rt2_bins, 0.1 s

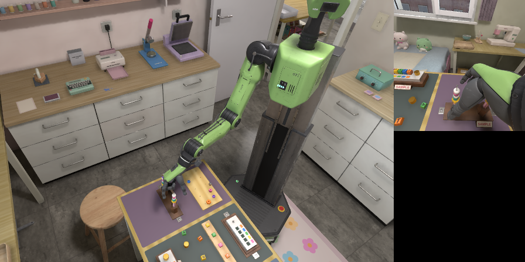R 616 -195 912, 28 37 -89, 80 -60 0, 52, tips 15 2 127, 15 93 125, 6 44 75, -10 40 66. Base. Camera 1085 235 1925, -58 -42 -70, -62 79 5

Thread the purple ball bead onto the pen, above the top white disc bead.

0 118 130 126 128 128 128 136 128 129 128 128 125 128 128 128 128 128 128 128 128 128 128
